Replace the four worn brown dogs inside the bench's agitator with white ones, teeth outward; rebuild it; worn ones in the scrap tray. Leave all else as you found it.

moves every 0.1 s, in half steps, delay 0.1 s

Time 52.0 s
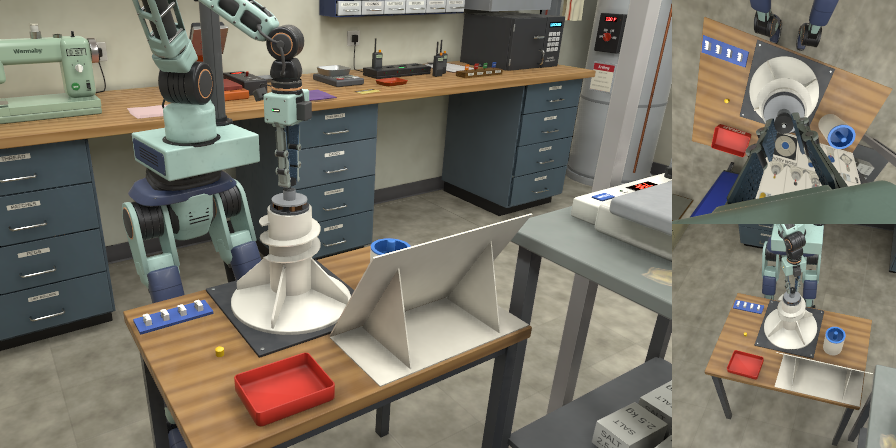C524 R476604553500600500543500590029e401492572

hold
R498494501e491504495
R500484500e485508491
R500472500e481510490
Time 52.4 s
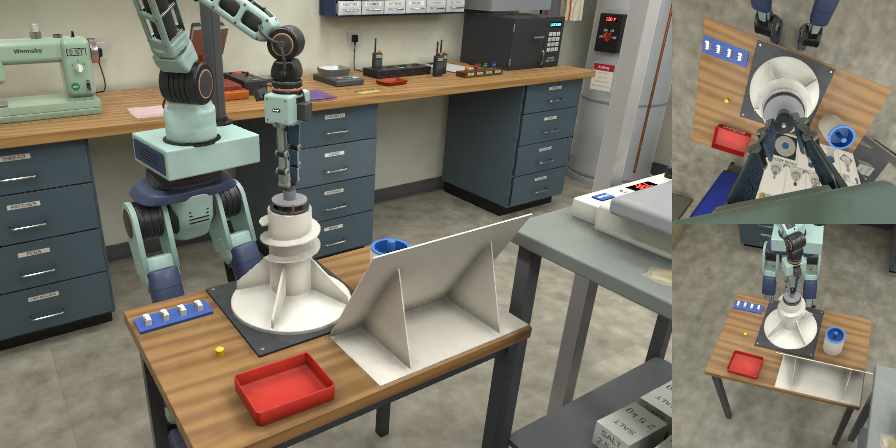C524 R476604553500600499543501590029e400492572

R498466501e476512488
R488474492e470516484
R475488480502506499500e461524479
R453504463502516499500e449526482
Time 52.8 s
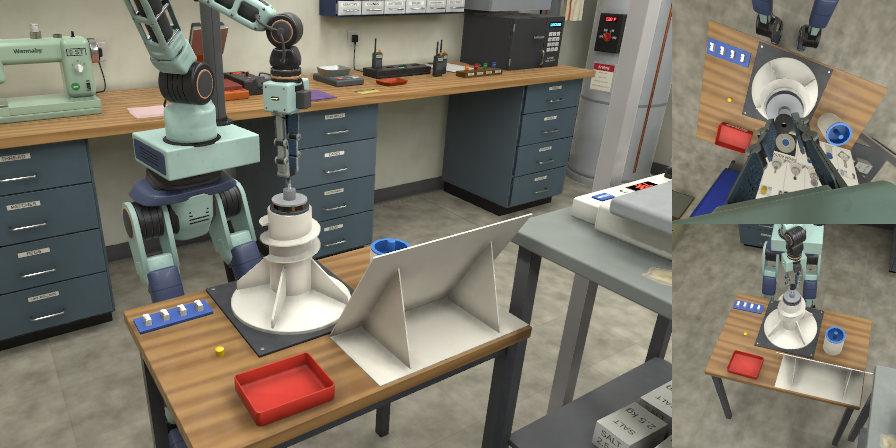C524 R475597553500600499543501590029e395495569

R434520454501522502500e448518495
R425534448500528500500
R426546446500530500500
R426558446499532503500
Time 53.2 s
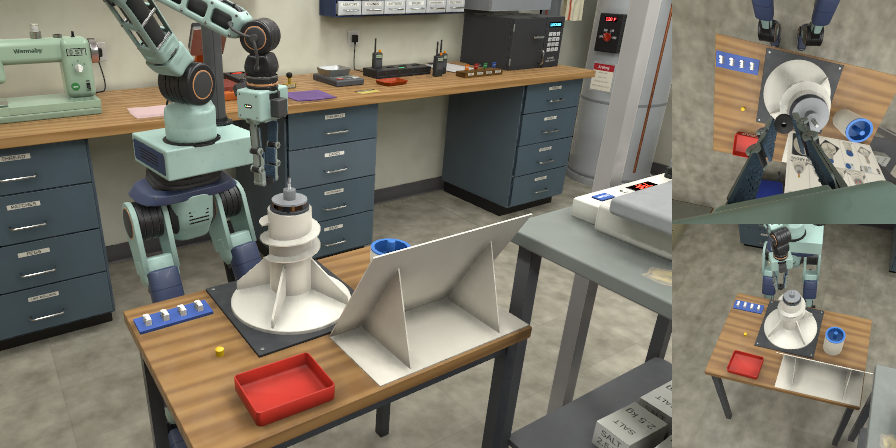C524 R462601543501600500556499583029e383499568

R433566452498532501500
R440572458498530501500
R443578461498530501500
R450584462498532501500
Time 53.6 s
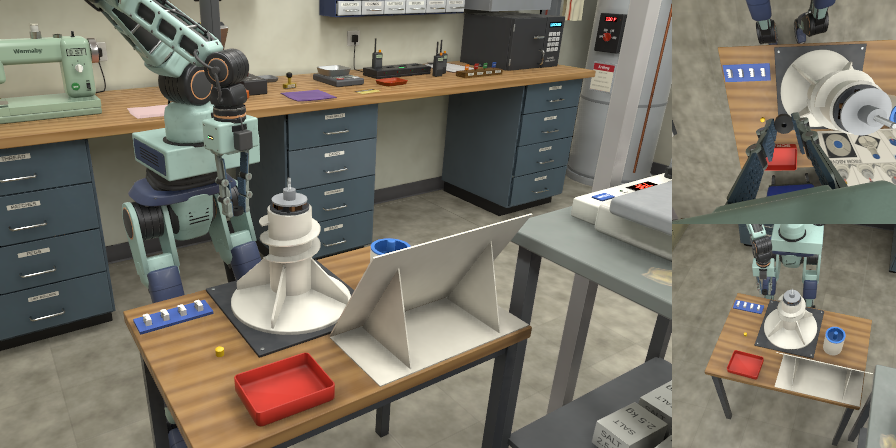C524 R447615532500600501574499567029e378503566

R457590468498532501500
R463592474498530501500
R469596478498530501500
R475598480500530500500
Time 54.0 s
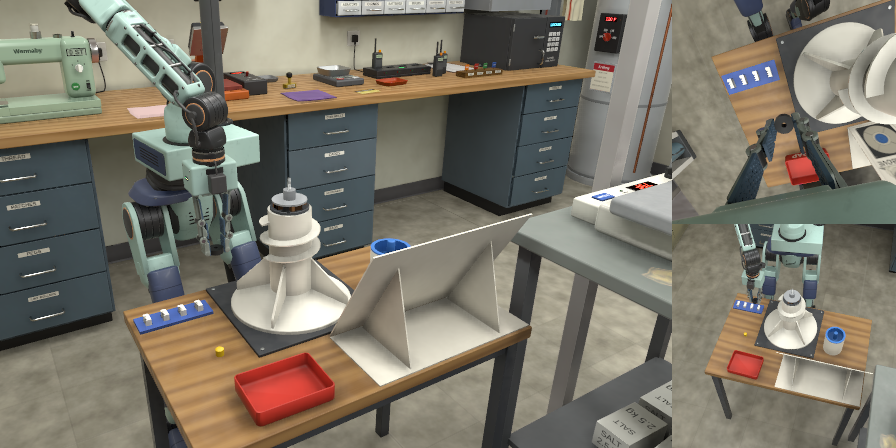C524 R438635525500600500588500547029e377511559

R479602485499530498500
R484604487497532499500
R488602492498532501500
R493592494498526501500
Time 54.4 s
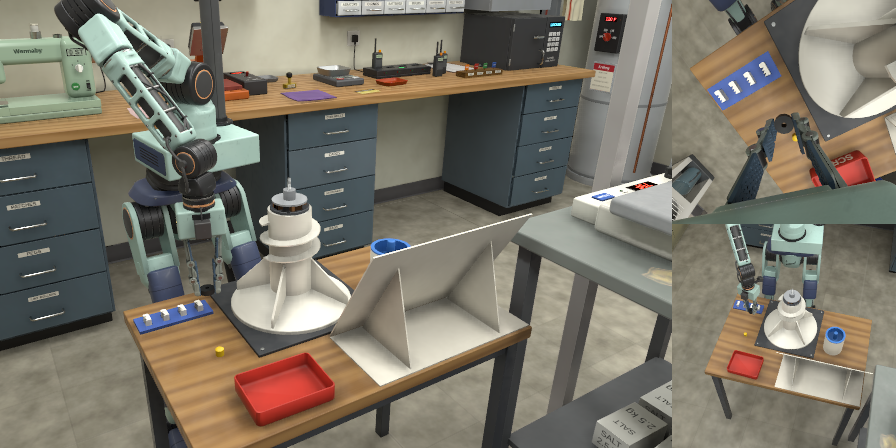C524 R433658521501600501597499525029e380522549

R497582497498520501500
R498560501498512501500
R500540500e509528485
R500524500500502500500
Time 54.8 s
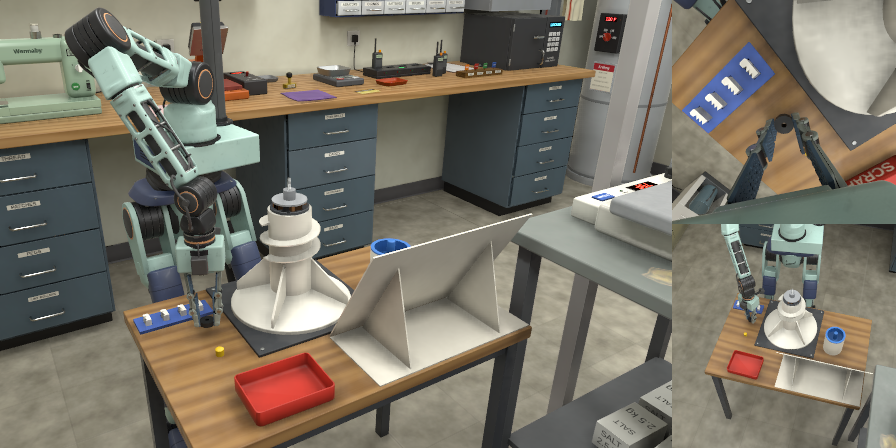C524 R432676521500600500600500510029e386533541

R500518500
R500510500
hold
hold
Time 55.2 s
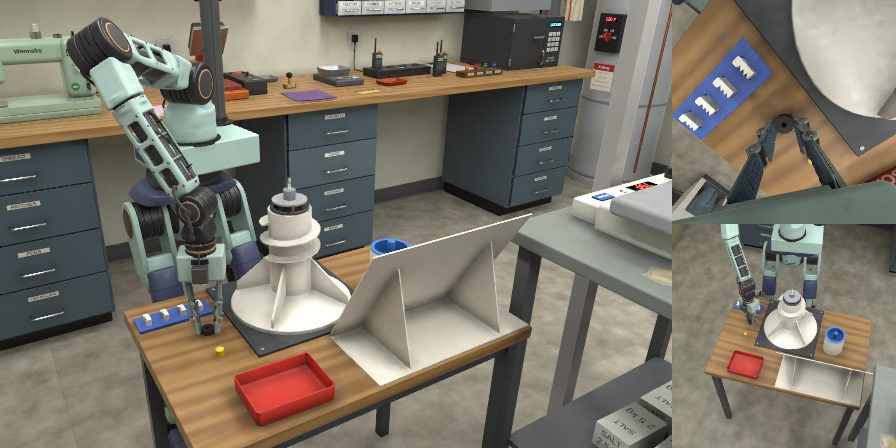C524 R432680520500600500600500509029e387537540

R500500500500500500517
hold
hold
hold
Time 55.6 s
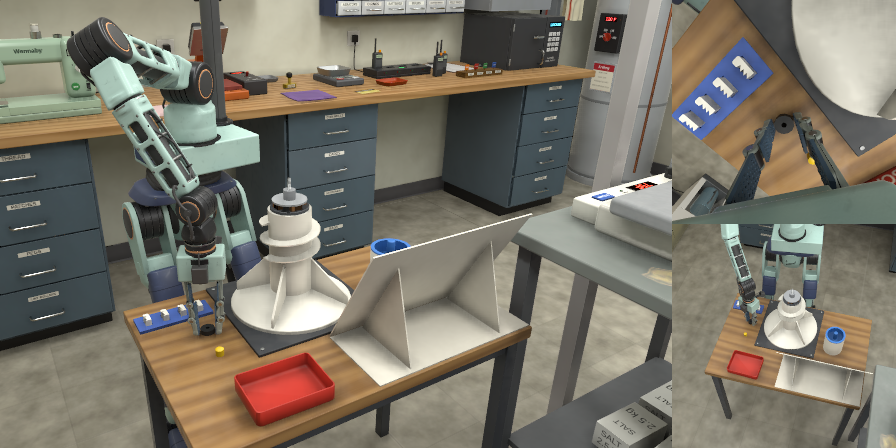C524 R432680520500600500600500509041e387537540

hold
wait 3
R500486500
R500468500
R501442502500506500500
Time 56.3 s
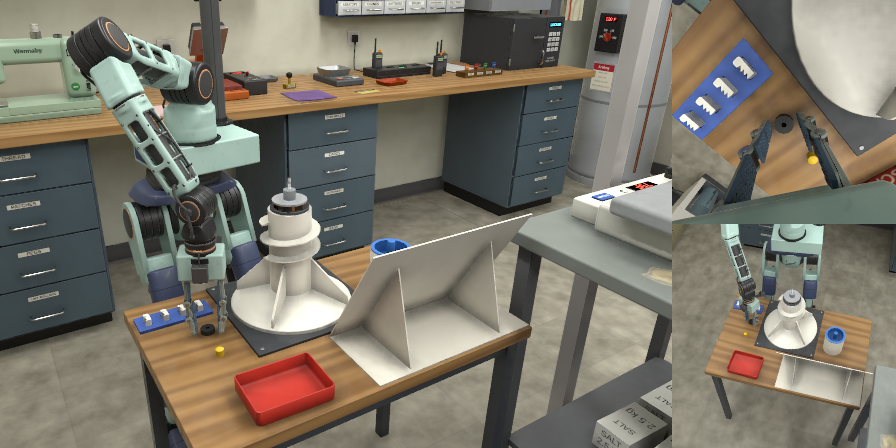C524 R432679520500600500600500509046e387536540

R503420501500514500500
R509404505500524500500e486430540
R513396510500530500500e488428546
R519398514500532500500
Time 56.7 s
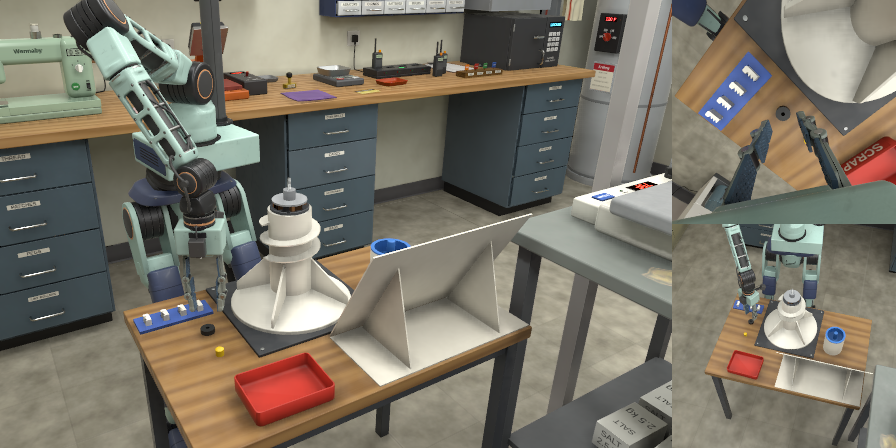C524 R433662521500600499600500498046e384523547

R527398519502532499500
R536400524502532499500
R540406529502532499500
R548410532502534499500
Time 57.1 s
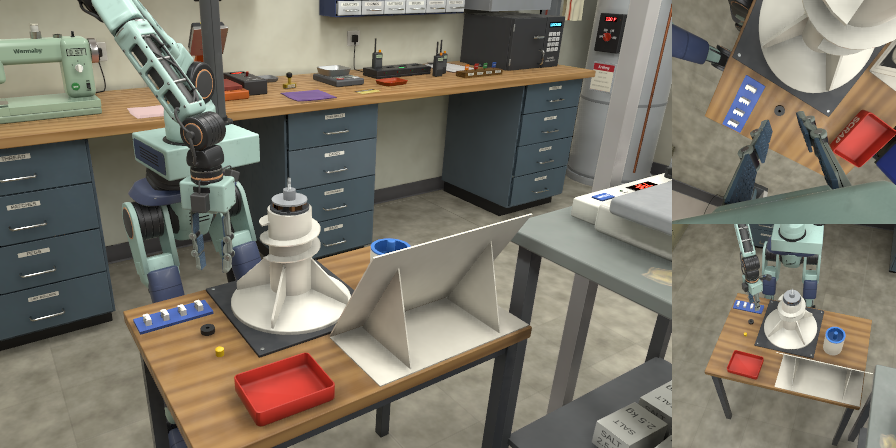C524 R438640525500600499597500475046e386507559

R554416538503532501500
R561422544503532501500e532456547
R566428546502532499500e534462547
R569436548502532499500e537464543
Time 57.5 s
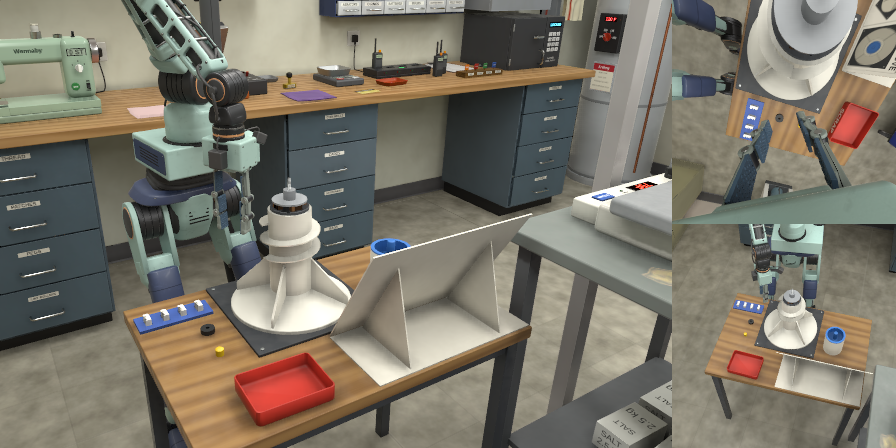C524 R450621534500600500588500452046e392494571

R575442552502532499500e542470539
R579450556500532500500e544474534
R576462555500530500500e543482526
R564478545502522499500
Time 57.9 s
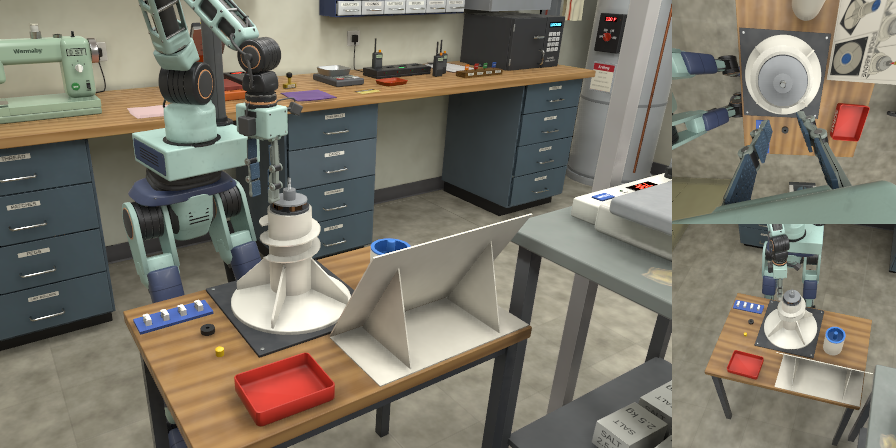C524 R465608546499600499573500432046e402487580

R548492534501514497500
R526510517
R509524505502502499500
R503528501
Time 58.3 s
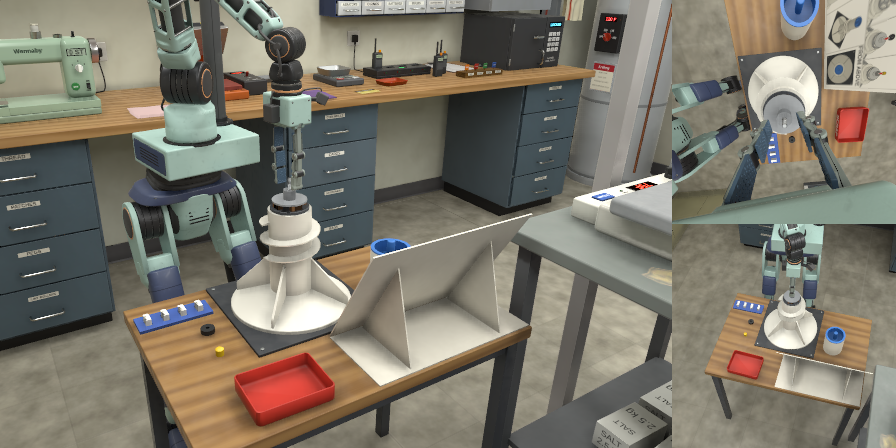C524 R476606554500600499565499424046e408486582

R500526500
hold
R500506500
hold
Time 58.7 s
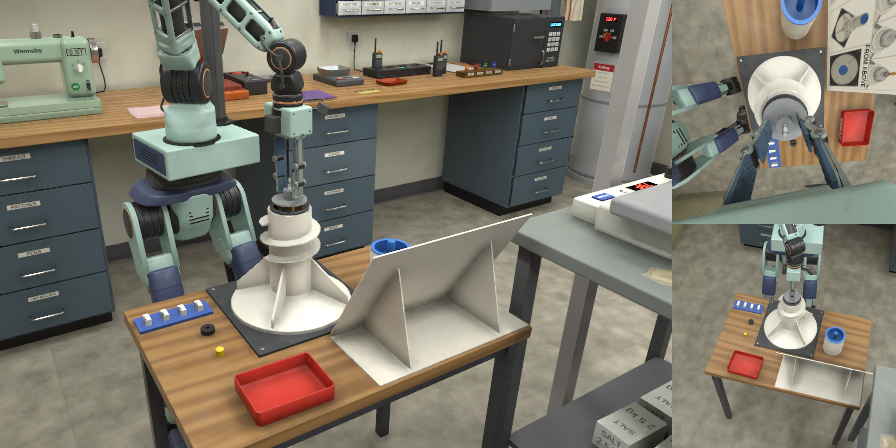C524 R476611554500600500564500423046e410488578

R500500500
R500498500500500500468
hold
hold
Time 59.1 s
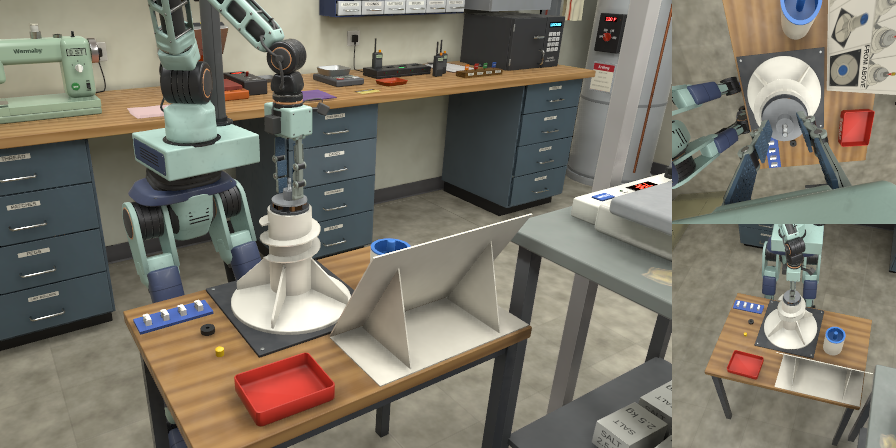C524 R476611554500600500564500423043e410488578

hold
hold
hold
hold
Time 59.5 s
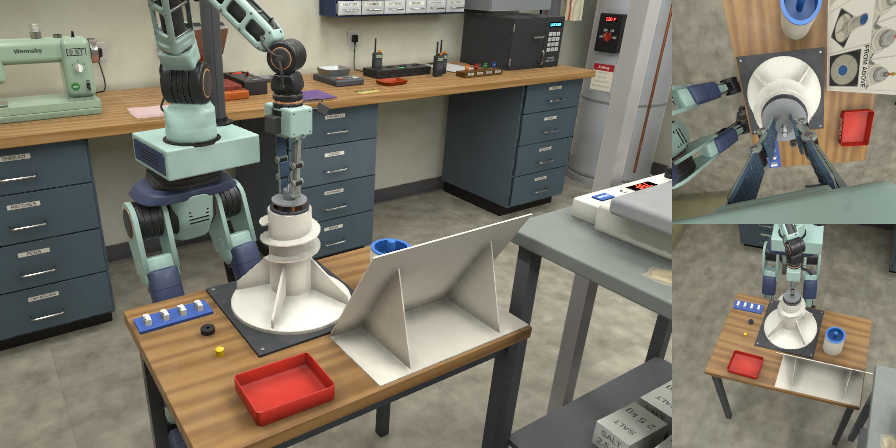C524 R476611554500600500564500423026e410488578

hold
R500486500
R500470500
R500450500
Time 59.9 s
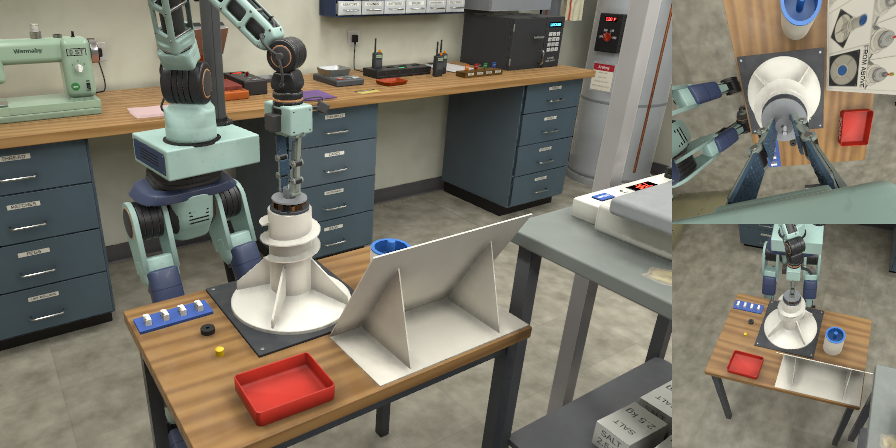C524 R476609554500600500564500424026e409488579

R500438500
R501440502
R507448508500502500500
R523470530500508500500
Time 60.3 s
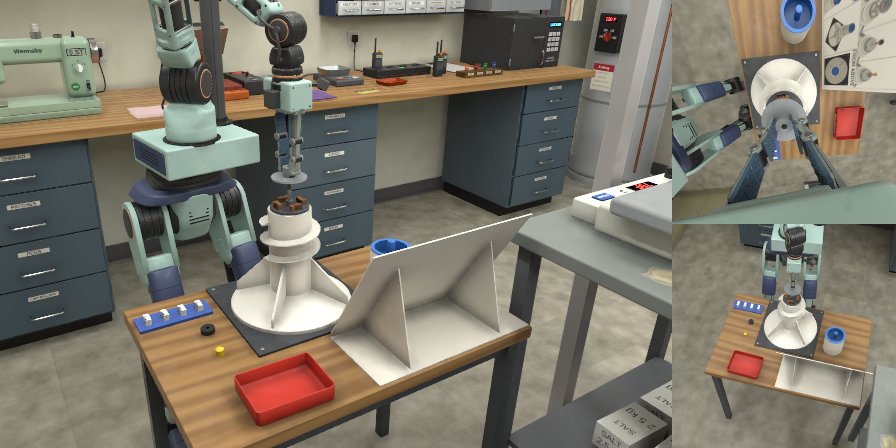C524 R476596554500600500564500423026e407484587

R540490551500514500500
R556512568500518500500
R563528576500522500500
R563542576500526500500
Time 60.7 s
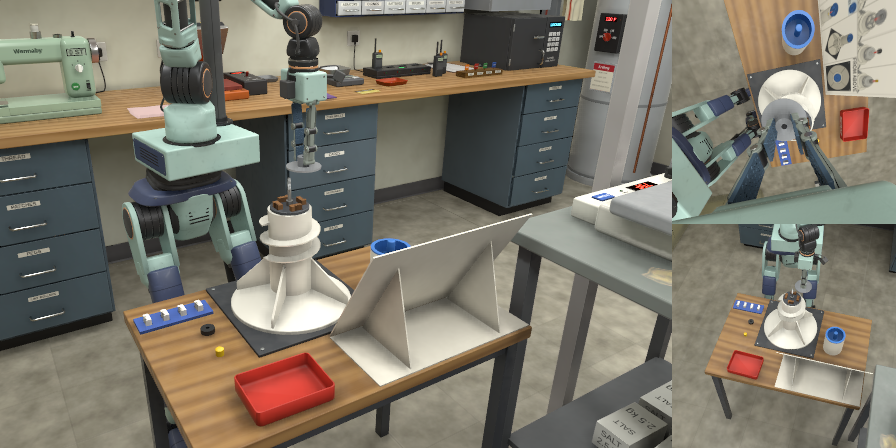C524 R486595566500600500555500416026e412482591

R560552573501526497500
R554560569501524497500
R552566565501524497500
R551574561501526497500e575534472
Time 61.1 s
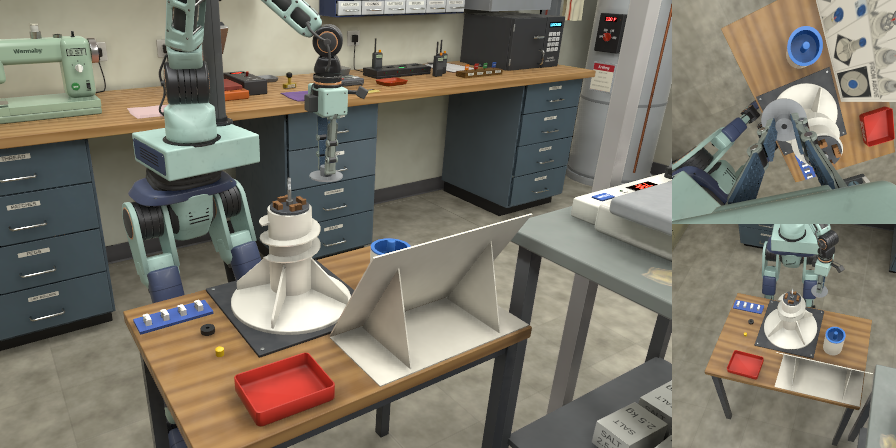C524 R498607582500600500538500408026e425486586

R547580557501526497500
R539584549499526498500
R536588546500526500500
R531594539500526500500
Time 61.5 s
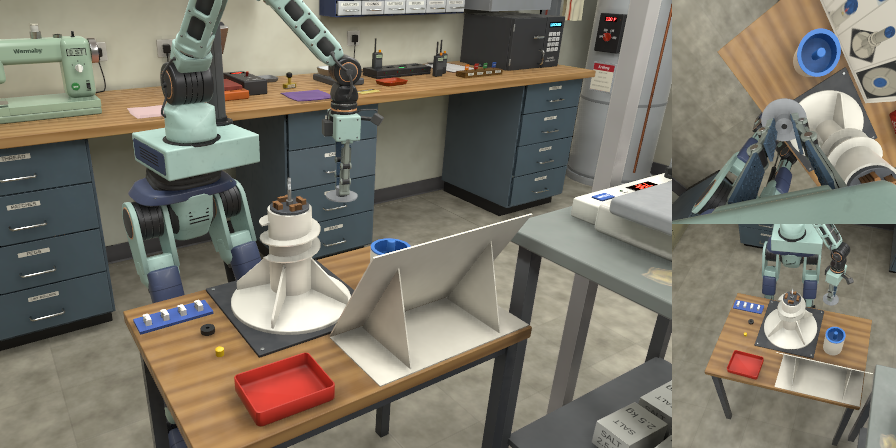C524 R508626594499600500520500402026e442494582

R526596533499526498500
R522596528500524496500
R518600523501524497500
R515604516499526498500e572564514
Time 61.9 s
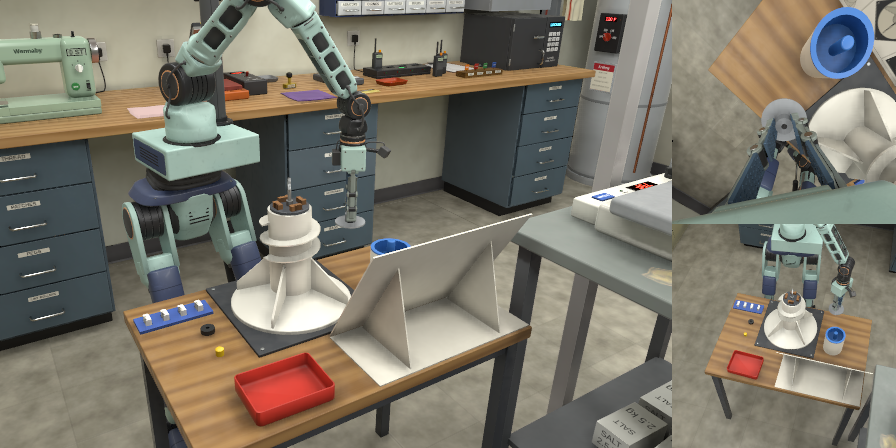C524 R513647601500600500501500400026e461505584

R512602513499526498500e568564520
R507594508499522498500
R503584503500518500500
R503562501500510500500
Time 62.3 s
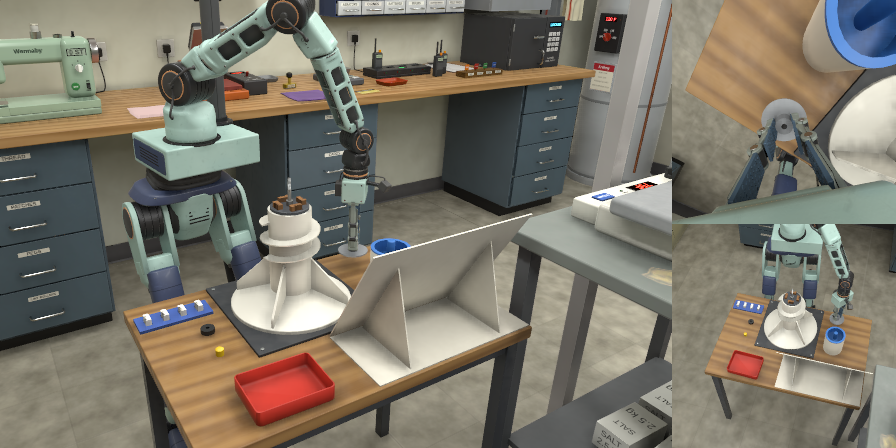C524 R515669603500600500483500402026e476519587

R500538500499504498500
R498524501
R500518500
R499510498
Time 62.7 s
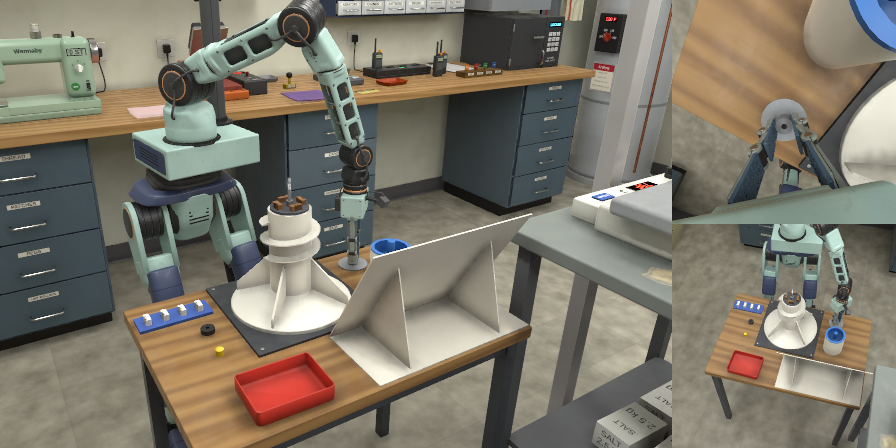C524 R515678603500600500479500402026e482527590

hold
hold
R500502500500500500514
R500500500
